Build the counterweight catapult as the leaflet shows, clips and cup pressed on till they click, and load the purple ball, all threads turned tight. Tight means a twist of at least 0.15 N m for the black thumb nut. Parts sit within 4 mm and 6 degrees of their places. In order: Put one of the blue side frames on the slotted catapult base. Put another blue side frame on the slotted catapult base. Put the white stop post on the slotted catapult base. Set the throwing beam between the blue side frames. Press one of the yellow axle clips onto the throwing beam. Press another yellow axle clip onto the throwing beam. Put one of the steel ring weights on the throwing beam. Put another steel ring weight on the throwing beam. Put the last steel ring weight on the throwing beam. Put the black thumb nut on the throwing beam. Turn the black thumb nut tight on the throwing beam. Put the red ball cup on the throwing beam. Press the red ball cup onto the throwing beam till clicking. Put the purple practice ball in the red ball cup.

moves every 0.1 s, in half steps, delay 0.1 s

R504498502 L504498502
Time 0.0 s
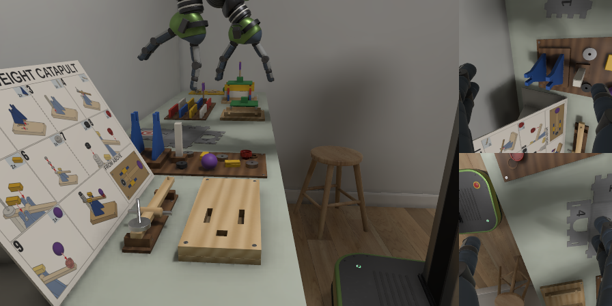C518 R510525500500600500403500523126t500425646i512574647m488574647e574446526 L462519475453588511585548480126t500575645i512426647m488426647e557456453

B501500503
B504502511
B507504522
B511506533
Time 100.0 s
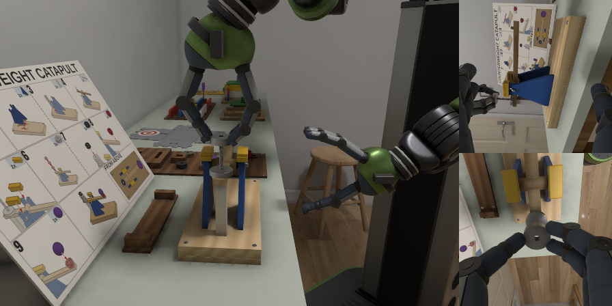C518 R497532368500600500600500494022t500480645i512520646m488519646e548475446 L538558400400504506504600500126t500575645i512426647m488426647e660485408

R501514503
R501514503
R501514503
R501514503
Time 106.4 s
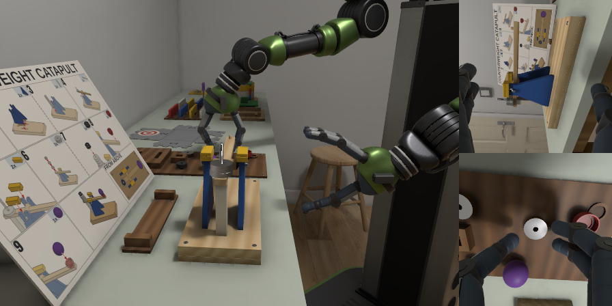C518 R495568467500600500599500511037t500472645i512526646m488526647e588487501 L538558400400504506504600500126t500575645i512426647m488426647e660485408

R500536500
hold
hold
hold
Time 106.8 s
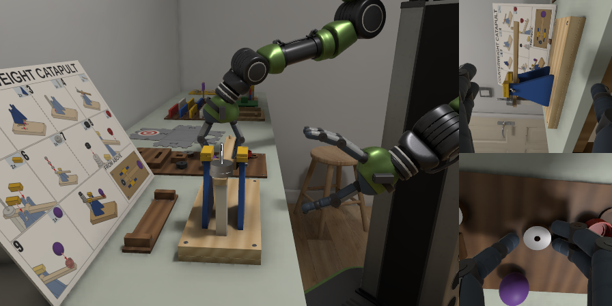C518 R495572467500600500599500511037t500472645i512526646m488527646e587487501 L538558400400504506504600500126t500575645i512426647m488426647e660485408

R502502501t500505500i500495500m500495500
hold
hold
Rt500505500i500495500m500495500
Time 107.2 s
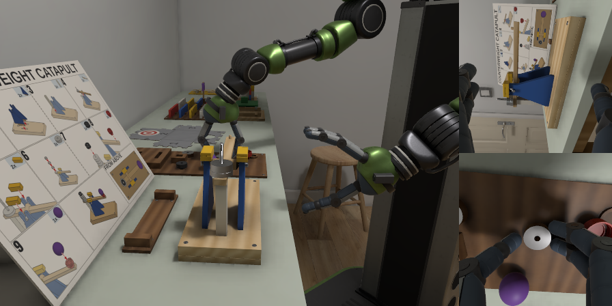C518 R495572467500600500599500511029t500476645i512522646m488523646e587487501 L538558400400504506504600500126t500575645i512426647m488426647e660485408

hold
R502502501t500505500i500495500m500495500
Rt500501500i500499500m500499500
Rt500505498i500497499m500497499
Rt500509497i500494498m500494498
Rt500511496i500492497m500492497
hold
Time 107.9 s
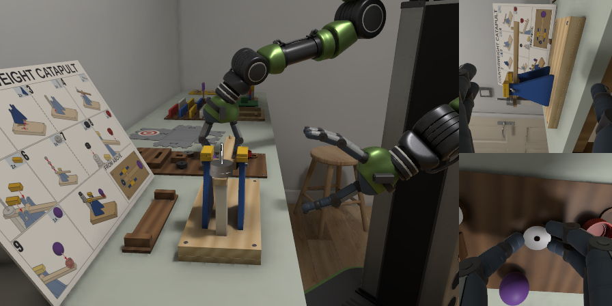C518 R495572467500600500599500511024t500479645i512520646m488520646e587487501 L538558400400504506504600500126t500575645i512426647m488426647e660485408

Ri500492498
hold
hold
R502480501
R501456498
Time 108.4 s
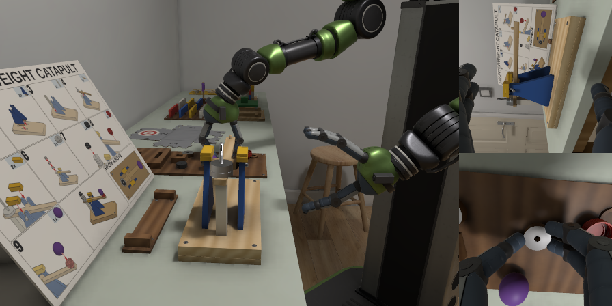C518 R495572467500600500599500511023t500480645i512519646m488520646e587487501 L538558400400504506504600500126t500575645i512426647m488426647e660485408

R500420494
R501394483500502500500
R502386453500504500500
R502390423500506500500
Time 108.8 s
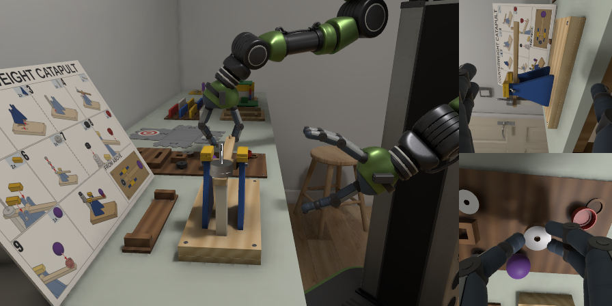C518 R495558465500600500600500510023t500480645i512519646m488520646e589486503 L538558400400504506504600500126t500575645i512426647m488426647e660485408

R503402395500508500500
R503410380500510500500
R501414373498510499500
R502418371498510499500
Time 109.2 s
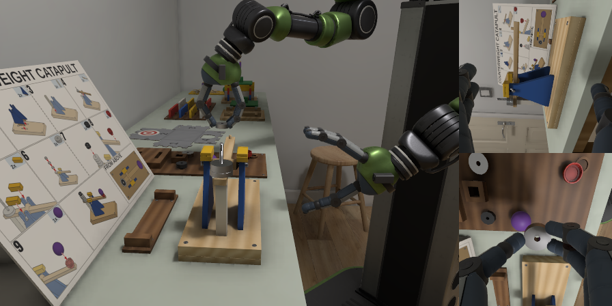C518 R495543448499600501600501505023t500480645i512519647m488520646e580488503 L538558400400504506504600500126t500575645i512426647m488426647e660485408

R504424367498510499500
R503432364500508500500
R503446358500508500500
R502460356500506500500
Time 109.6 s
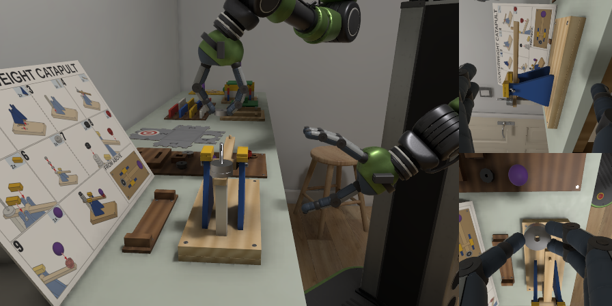C518 R495532426499600500600501500023t500480645i512519647m488520646e567490492 L538558400400504506504600500126t500575645i512426647m488426647e660485408

R502472351498506499500
R503478349498506499500
R503482349
R503482349500506500500
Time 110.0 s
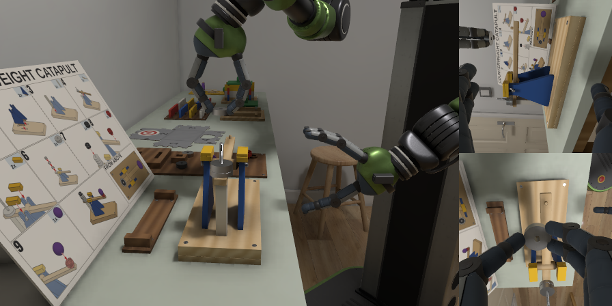C518 R496529403500600500600500497023t500480645i512519647m488520646e557487475 L538558400400504506504600500126t500575645i512426647m488426647e660485408

R503484349
R502484351500506500500
R502488362
R502494382498504499500
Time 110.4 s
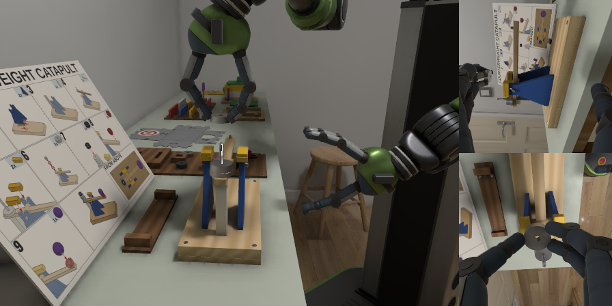C518 R496527379500600501600500494023t500480645i512519647m488520646e550480455 L538558400400504506504600500126t500575645i512426647m488426647e660485408

R503508416
R502522453
R501522481
hold
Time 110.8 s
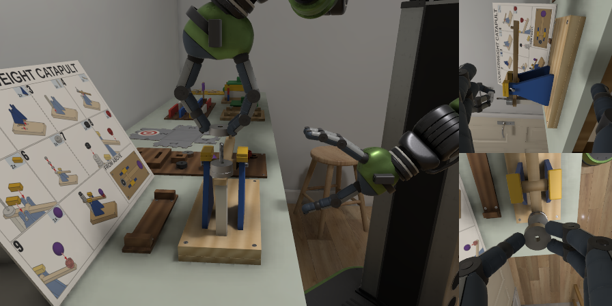C518 R497529368500600501600500493023t500480645i512519647m488520646e548475446 L538558400400504506504600500126t500575645i512426647m488426647e660485408

hold
hold
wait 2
R503500503
Ri500491497
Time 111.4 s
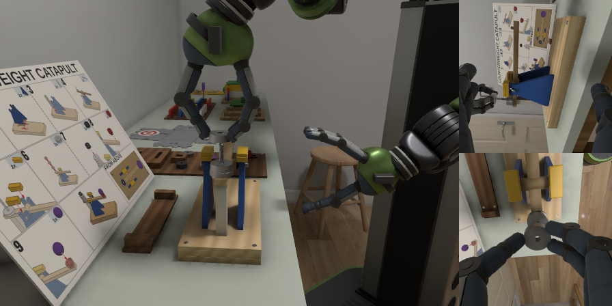C518 R497530368500600500600500493023t500480645i512519647m488520646e548475446 L538558400400504506504600500126t500575645i512426647m488426647e660485408

R503502503
R502504501
R502510501
R502512501t500508498i500493497m500493498
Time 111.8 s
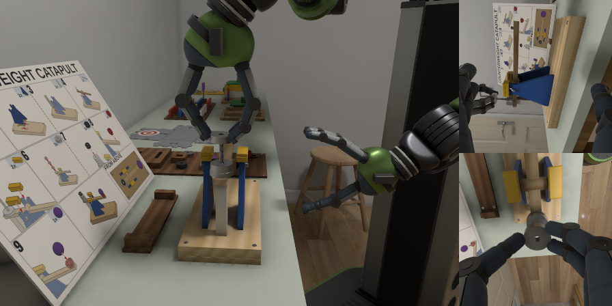C518 R497531368500600500600500493023t500480645i512519646m488520646e548475446 L538558400400504506504600500126t500575645i512426647m488426647e660485408

R501514503t500506499i500494498m500495499
R501514503
R501514503
R501514503t500507498
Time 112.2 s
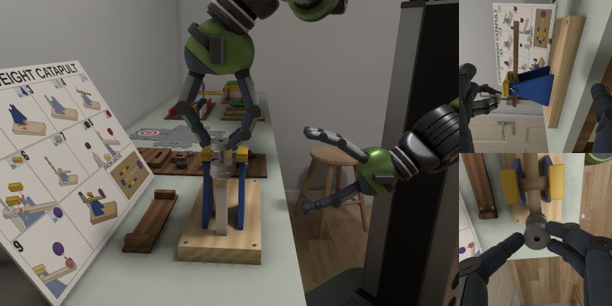C518 R497533368500600500600500493024t500479645i512519646m488520646e548475446 L538558400400504506504600500126t500575645i512426647m488426647e660485408

R499514502
R499514502
R499514502
R501514503
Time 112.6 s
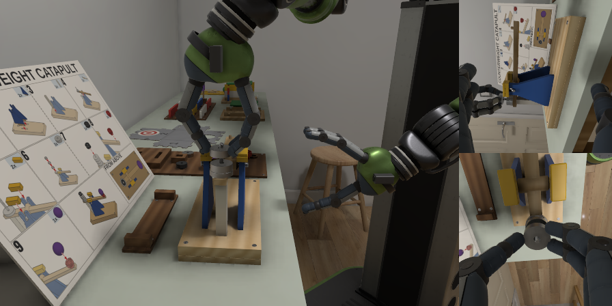C518 R497536368500600500600500493023t500479645i512519646m488520646e548475446 L538558400400504506504600500126t500575645i512426647m488426647e660485408

R501512503
R501514503
R501512503
R501508503
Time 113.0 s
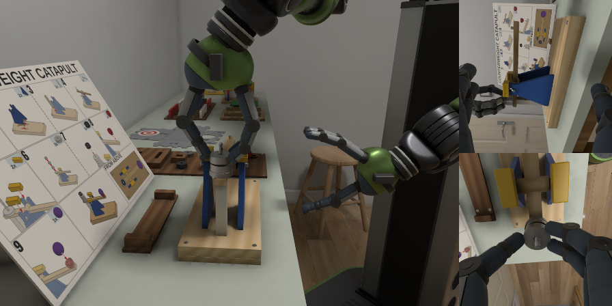C518 R497538368500600500600500493023t500479645i512519646m488520646e548475446 L538558400400504506504600500126t500575645i512426647m488426647e660485408

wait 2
Rt500504499i500497499m500497499
Rt500501500i500499500m500499500
Rt500499500i500501500m500501500
Rt500497500i500502500m500503500
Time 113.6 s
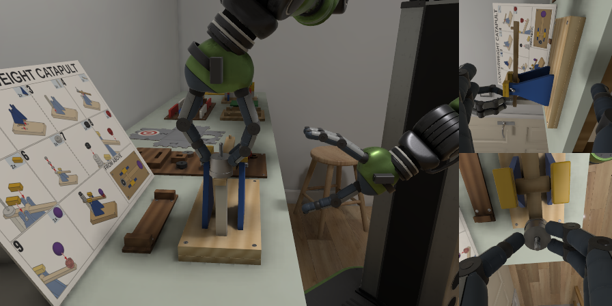C518 R497538368500600500600500493025t500478646i512520646m488520646e548475446 L538558400400504506504600500126t500575645i512426647m488426647e660485408

Rt500496500i500504500m500504500
Rt500496500i500504500m500504500
Ri500504500
hold
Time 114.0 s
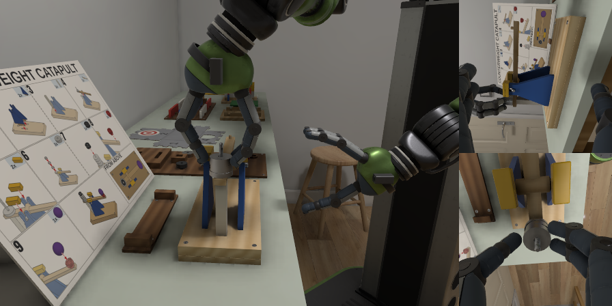C518 R497539368500600500600500493033t500474646i512523646m488525647e548475446 L538558400400504506504600500126t500575645i512426647m488426647e660485408

Ri500502500m500501500
hold
hold
R502480505
R502462516500502500500t500499500i500501500m500501500
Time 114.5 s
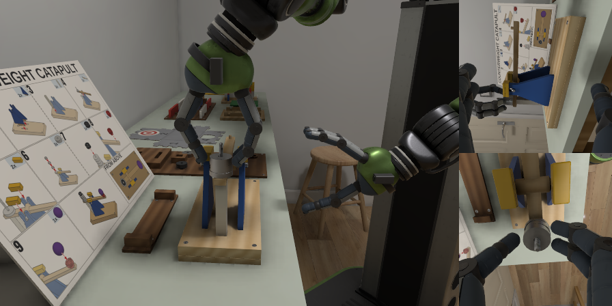C518 R497538368500600500600500493035t500473646i512526646m488526647e548475446 L538558400400504506504600500126t500575645i512426647m488426647e660485408

R502458546500504500500
R505468582500506500500
R507484613500508500500
R509496634500510500500
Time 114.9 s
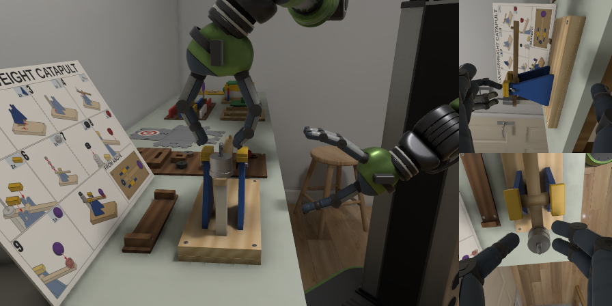C518 R497533377500600500600500491037t500472646i512527646m488527647e550480455 L538558400400504507504600500126t500575645i512426647m488426647e660485408

R509502645500512500500
R510506647500512500500
R510508647500512500500
R509508645502512501500
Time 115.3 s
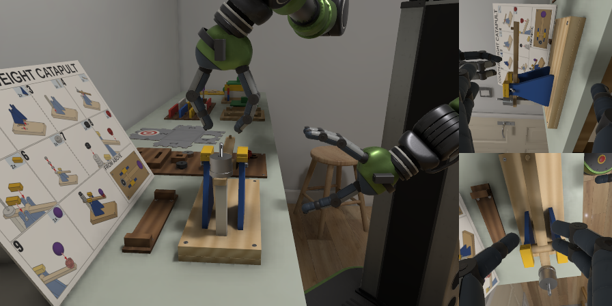C518 R498534400500600499599500484037t500472646i512527646m488527647e557487473 L538558400400504507504600500126t500575645i512426647m488426647e660485408

R508508646502512501500
R506508646502510501500
R498514644500512500500
R488522642500512500500
